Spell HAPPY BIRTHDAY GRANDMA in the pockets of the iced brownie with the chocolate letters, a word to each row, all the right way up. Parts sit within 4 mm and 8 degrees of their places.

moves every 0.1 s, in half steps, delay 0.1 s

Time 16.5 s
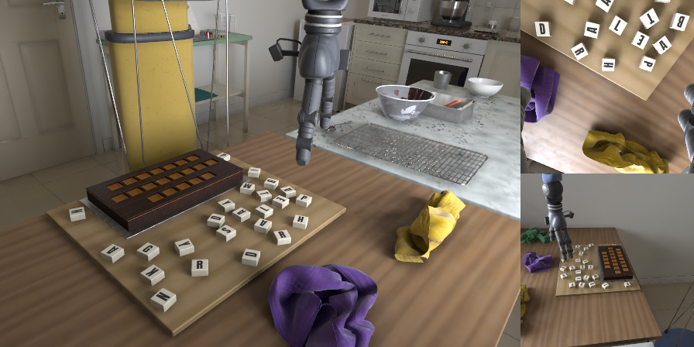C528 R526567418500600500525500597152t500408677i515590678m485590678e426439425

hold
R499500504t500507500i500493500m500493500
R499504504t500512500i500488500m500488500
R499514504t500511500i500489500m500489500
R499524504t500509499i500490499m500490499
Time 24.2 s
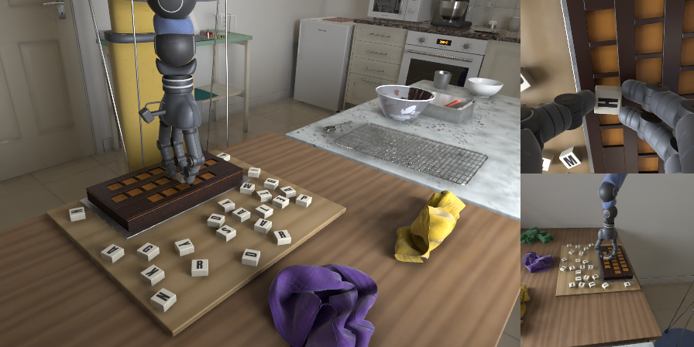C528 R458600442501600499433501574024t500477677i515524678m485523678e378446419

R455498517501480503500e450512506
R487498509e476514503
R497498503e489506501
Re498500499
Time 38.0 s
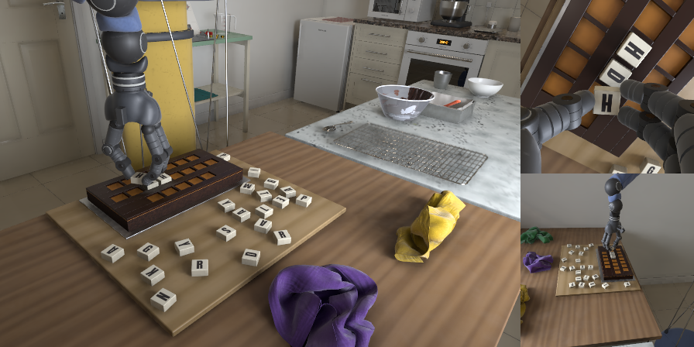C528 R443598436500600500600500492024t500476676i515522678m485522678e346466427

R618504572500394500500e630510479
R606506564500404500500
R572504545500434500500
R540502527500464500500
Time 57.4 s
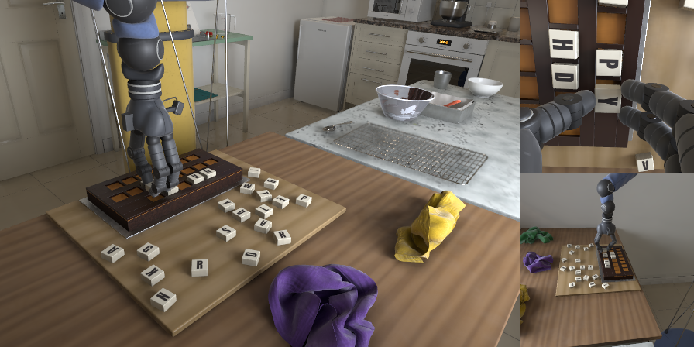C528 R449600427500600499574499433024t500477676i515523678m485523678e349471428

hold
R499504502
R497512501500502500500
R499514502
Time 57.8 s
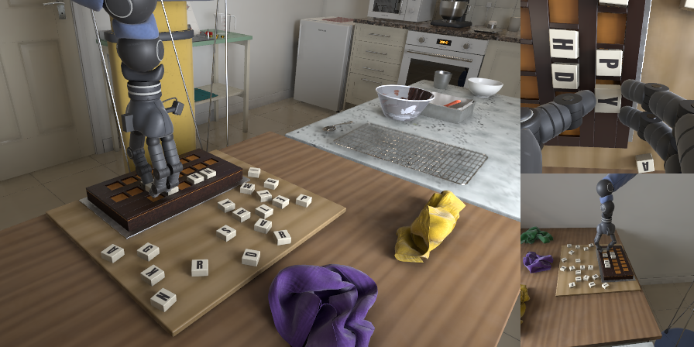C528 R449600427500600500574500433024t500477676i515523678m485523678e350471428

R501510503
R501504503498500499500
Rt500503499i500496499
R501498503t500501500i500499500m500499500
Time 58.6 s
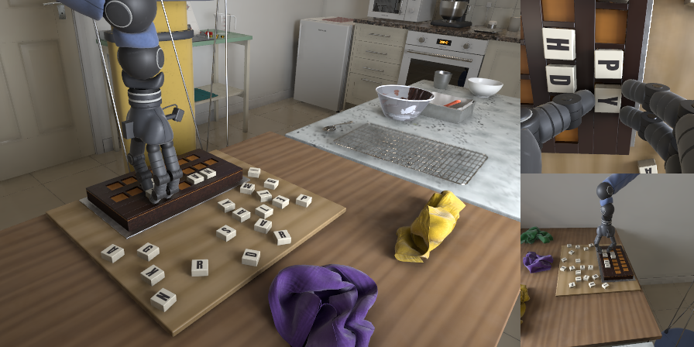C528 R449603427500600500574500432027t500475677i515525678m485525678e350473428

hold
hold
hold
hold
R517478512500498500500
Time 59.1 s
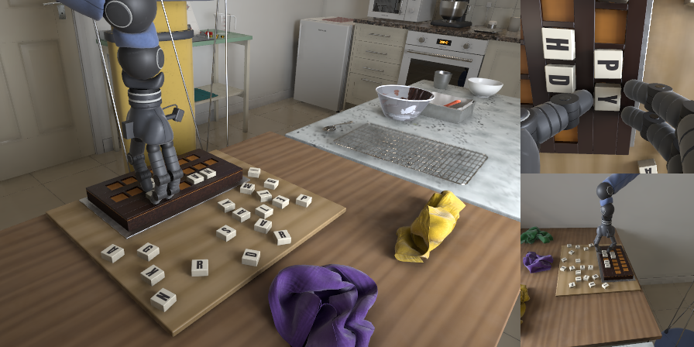C528 R449603427500600500574500432031t500473677i515526679m485527678e350473428

R540460525500494500500t500496500i500503500m500502500
R579456543500488500500t500497500i500502500e564494484
R610470559499482502500e602504481
R630482567499480502500e626516485
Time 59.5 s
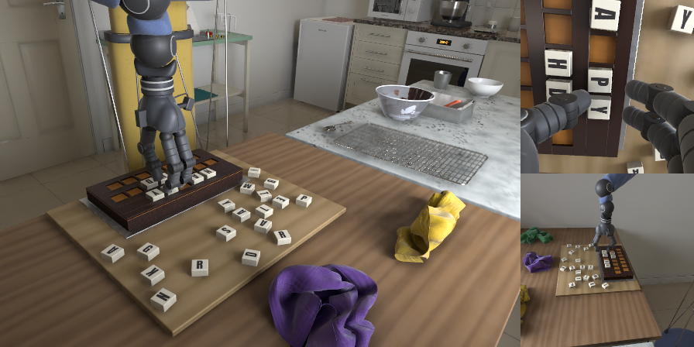C528 R457597431501600500577499436035t500471677i515528679m485528678e356472426

R633494570500480500500e632522493
R631506570500480500500e634526501
R629516569500480500500e637530511
R627534569500480500500e636536519
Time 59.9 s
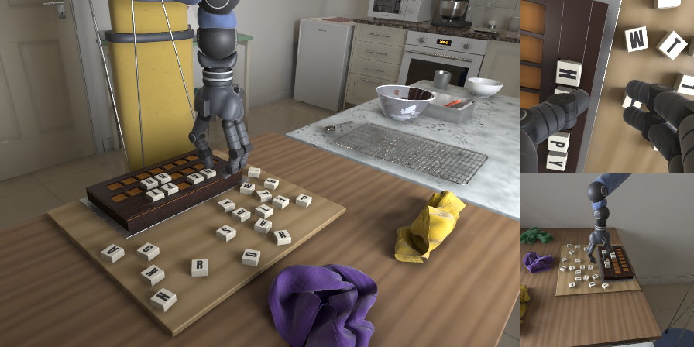C528 R484596445500600500585500448036t500470677i515528679m485528679e384475424

R620546564498480499500e628540527
R588540548498486499500e590536526
R552524529499492497500e551522518
R521510513
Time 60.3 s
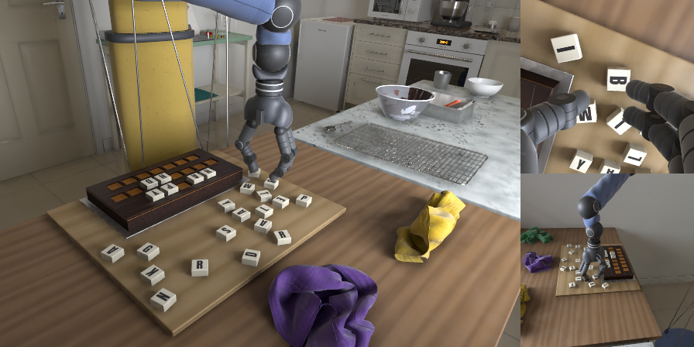C528 R508605457499600500591501459036t500470677i515528679m485529679e411483429

hold
R499496502500500500500
hold
hold
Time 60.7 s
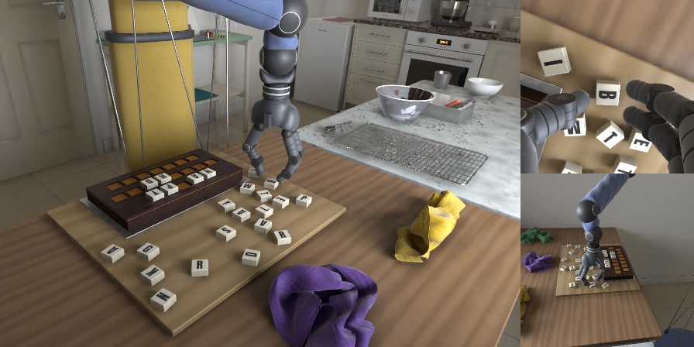C528 R511606459500600500592500461036t500470677i515528679m485529679e414484430

R501512498
R501524496
R501528498
R501520503t500504500i500494500m500495500
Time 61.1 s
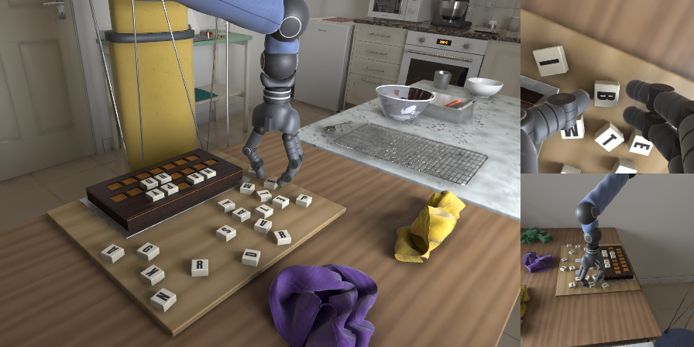C528 R511609458500600500592500461036t500470677i515528679m485529679e414485431

Rt500505500m500494500
Rt500505500i500494500m500494500
Rt500505500i500494500m500494500
Rt500501500i500493500m500494500
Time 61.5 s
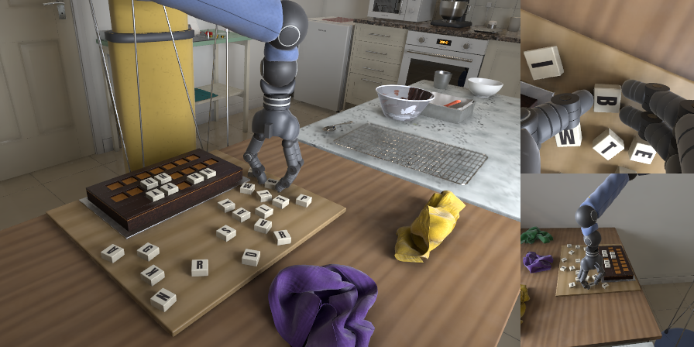C528 R511612458500600500592500461027t500474677i515524679m485524679e414487431

R499498502t500502499i500497499m500498499
Rt500505498i500496498m500497498
Rt500507498m500497498
Rt500507498i500496498
R499492502m500496499
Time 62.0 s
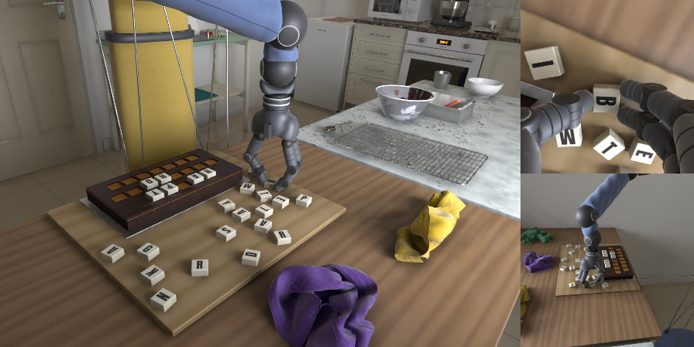C528 R511612458500600500592500461024t500475677i515522678m485522678e414487431

R492470506500502500500
R478446510500506500500e478466483
R447432521500514500500e461438471
R417434533500522500500e436442470
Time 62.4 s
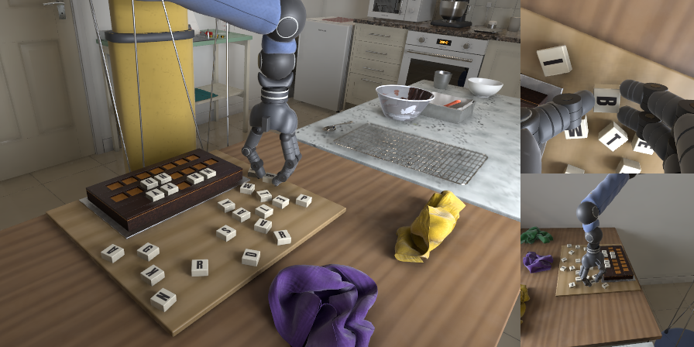C528 R509607459500600500591500459024t500476677i515522678m485522678e412484430

R388460545500528500500e408478480
R374490549502530501500e396506491
R380506544502528501500e401510497
R401508536501524503500
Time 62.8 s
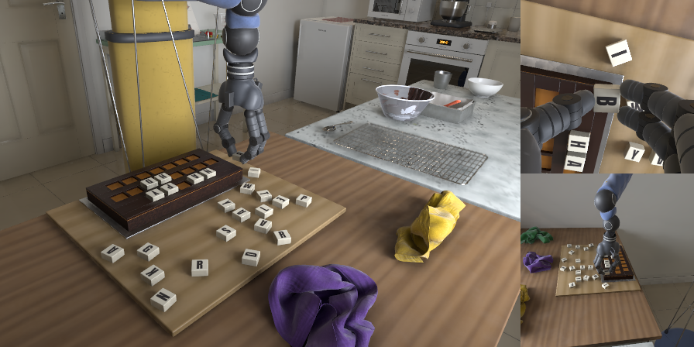C528 R488598467501600499582499443024t500476677i515522678m485522678e394477425

R437506527501516503500
R468504515501508503500
R489500509
R497498503
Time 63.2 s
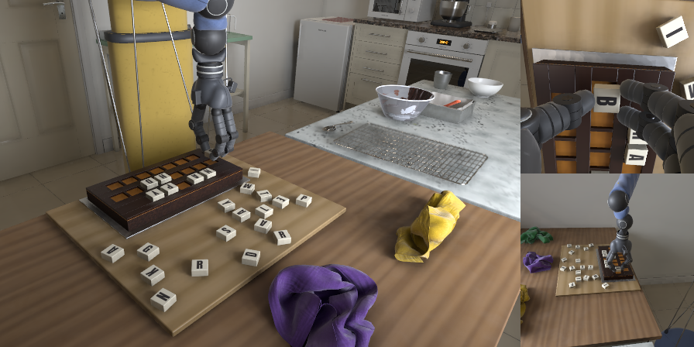C528 R473600472501600500575499433024t500476677i515522678m485522678e383478425

hold
hold
R500504500500502500500
R500510500500504500500
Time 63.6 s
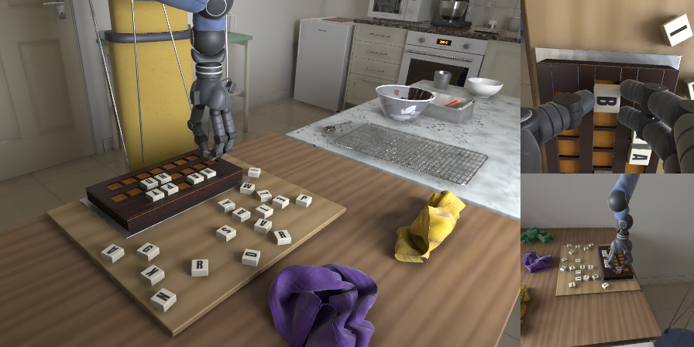C528 R472600472500600500575500433024t500476677i515522678m485522678e382478425

R499512502
R501510503
R501506503
Rt500504499i500497499m500497499
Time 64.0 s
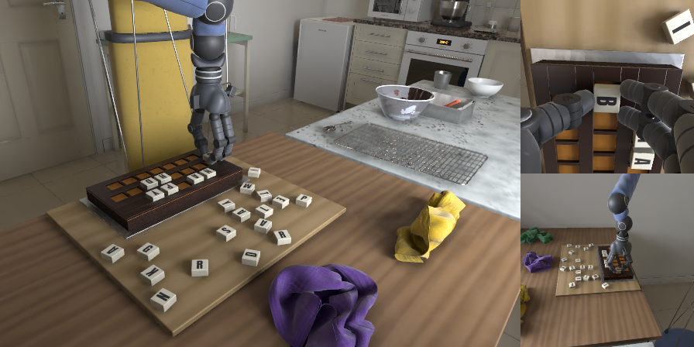C528 R472602472500600500573500432024t500476677i515522678m485522678e382480426

R499498504498500499500t500501500i500499500m500499500
R499498504t500499500i500501500m500501500
Rt500498500i500502500m500502500
Rt500497500i500503500m500503500
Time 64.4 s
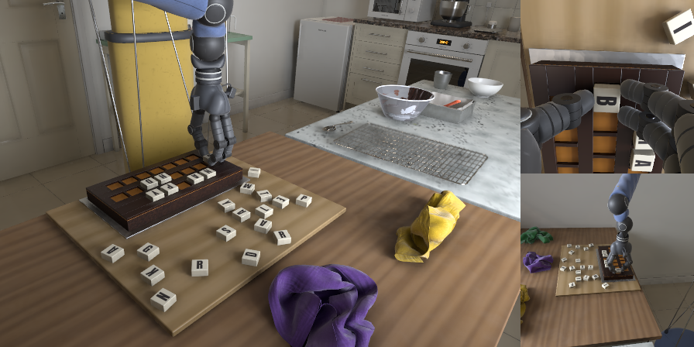C528 R472603472500600500573500432026t500475677i515523678m485523678e382480426

hold
hold
hold
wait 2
R511486504500494500500
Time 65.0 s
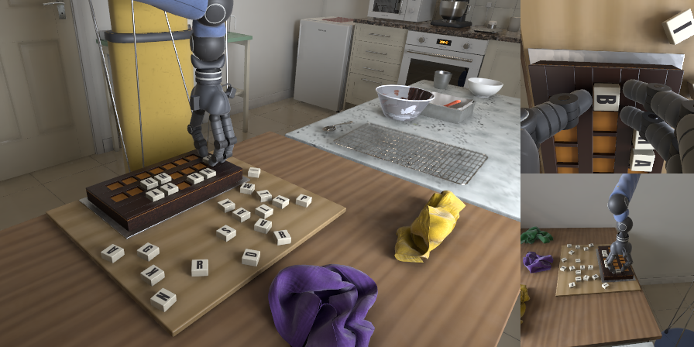C528 R472603472500600500573500432031t500472677i515525678m485525678e382480426

R528476504500484500500t500497500i500503500m500503500
R561474504500464500500t500498500
R592482506500446500500e589482498
R608502504499436502500e607492506
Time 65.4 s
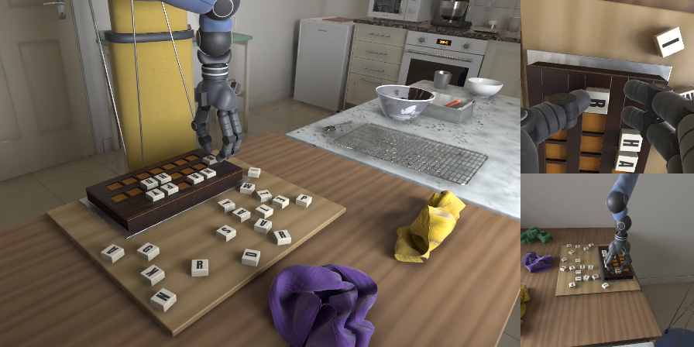C528 R478600472501600500582500442034t500470677i515527678m485527679e388479425

R603524505497438501500e600508514
R572534503498456499500e569516515
R539532504498476499500
R512518502
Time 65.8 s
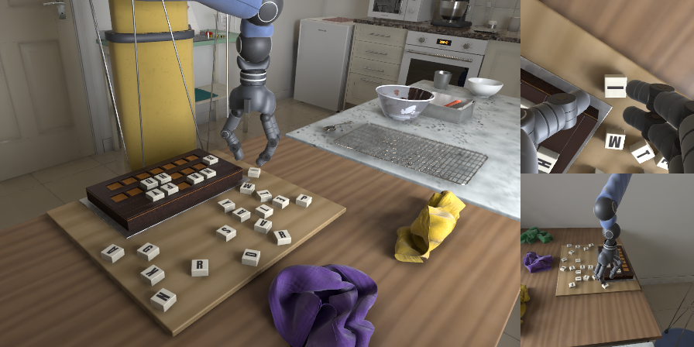C528 R499604473500600500598500480036t500470677i515528678m485528679e409479427

R501506503501498498500
hold
hold
hold
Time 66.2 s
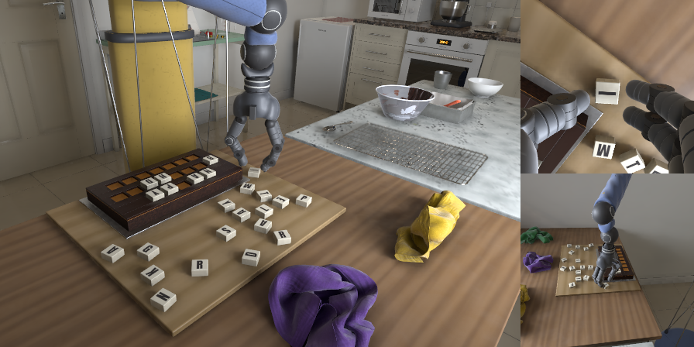C528 R500606473500600500599500484036t500470677i515528678m485528679e410480428

hold
R501510503
R502522501500502500500
R501526503
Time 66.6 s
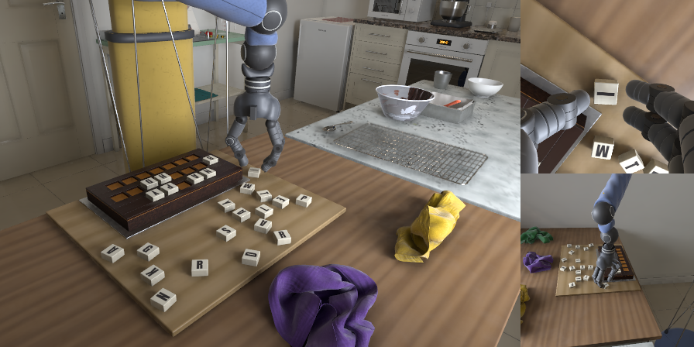C528 R501607473500600500599500484036t500470677i515528678m485528679e410481428

R499520502t500505500i500495500m500495500
Rt500506500i500494500m500494500
Rm500494500
Rt500506500i500494500m500494500
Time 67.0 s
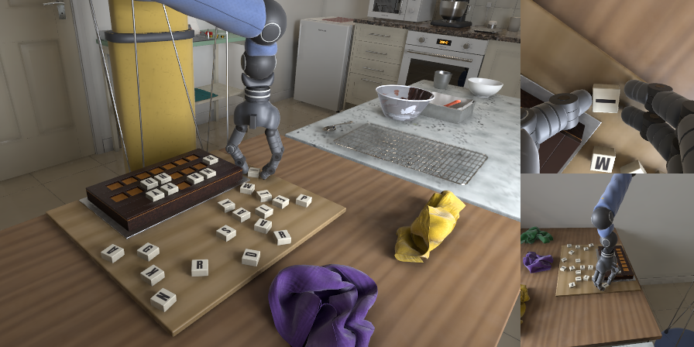C528 R501612472500600500599500483030t500473677i515525679m485525679e410484429

Rt500501500i500498500m500498500
Rt500504499i500497499m500497499
R501498503t500506498i500496498m500496498
hold
Rt500507497i500495498m500495498
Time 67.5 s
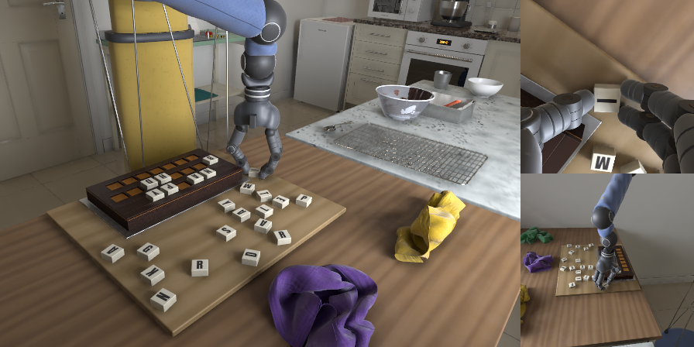C528 R501612472500600500599500483025t500475677i515522679m485522679e410484429

R499494502498498499500t500507498i500495499
R495472503498490499500
R489446501500474500500
R475430499499444502500e479444479
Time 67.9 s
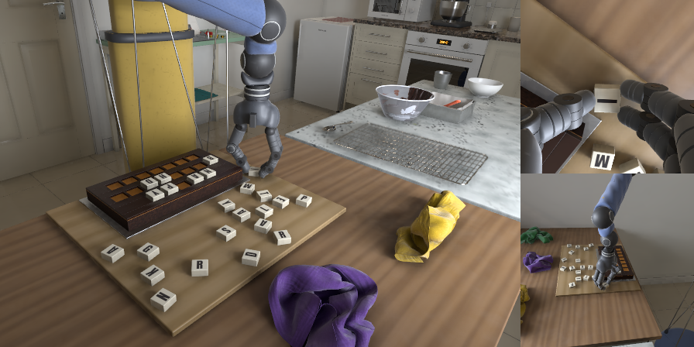C528 R500608472501600500599499488024t500476677i515522678m485522678e409480428

R459432496499418502500e472434477
R456458495499406502500e469444480
R456486493499404502500
R456500493499404502500
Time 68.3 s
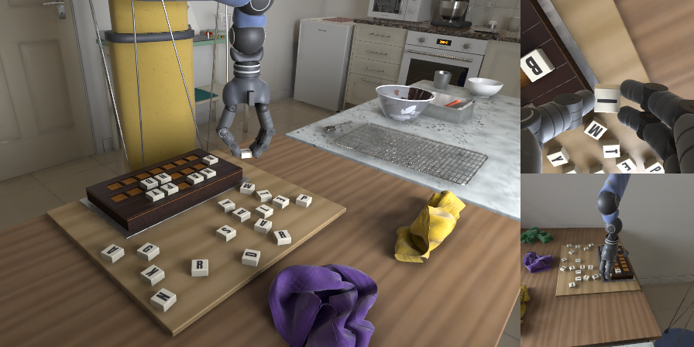C528 R493598471501600499593499537024t500476677i515522679m485522678e405470424

R456500495499404502500e469472491
R456500493499404502500
R458502495499404502500
R456502495499404502500
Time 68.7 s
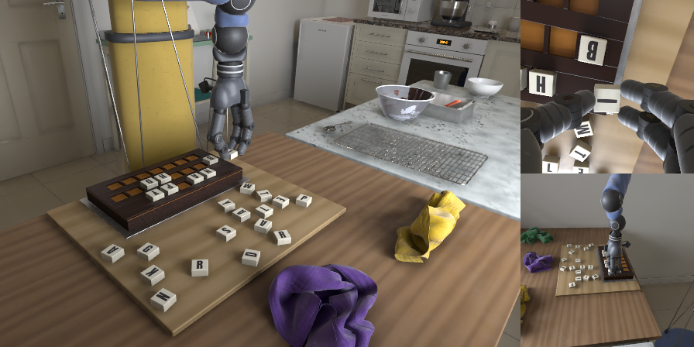C528 R484598469501600500547500588024t500476677i515522679m485522678e398465422

R458500495499404502500e469474492
R456502495499404502500e471472493
R457502491499404502500e468476494
R456500493499404502500e466476494
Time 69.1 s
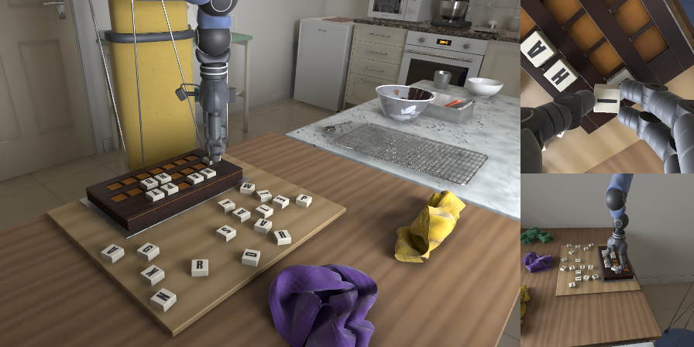C528 R475599467500600500479500598024t500476677i515522679m485522678e392460421

R463498497500418500500e472476496
R475498499498446499500
R489498501500474500500
R497498501499490502500
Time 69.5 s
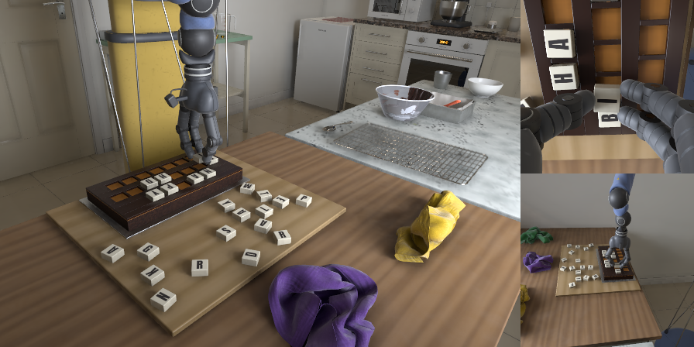C528 R467600466501600500430501571024t500476677i515522679m485522678e387455420

hold
hold
hold
R499504504
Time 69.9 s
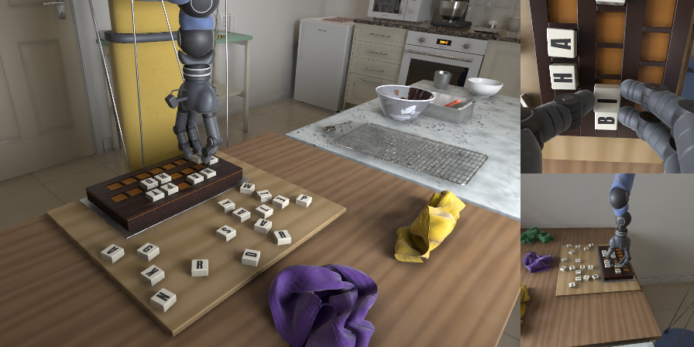C528 R467600466500600500427500568024t500476677i515522679m485522678e388455420

R499512504
R499514504
R499510502
R499506502
